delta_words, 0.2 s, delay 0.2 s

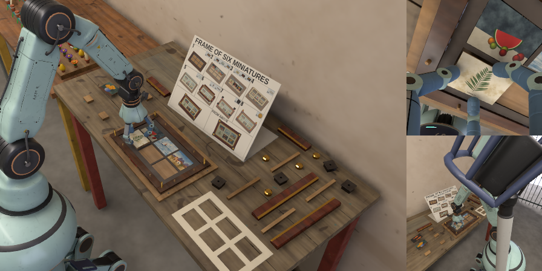R -231 1039 1095, 0 100 1, 62 1 -79, 50, tips 0 -29 146, 31 17 146, -31 17 146. Base. Camera 1075, 1 69 72, 100 -1 0

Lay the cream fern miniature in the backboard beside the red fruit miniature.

R down 5 away 2 close 15t500503499i493497498m507497498 B500500500
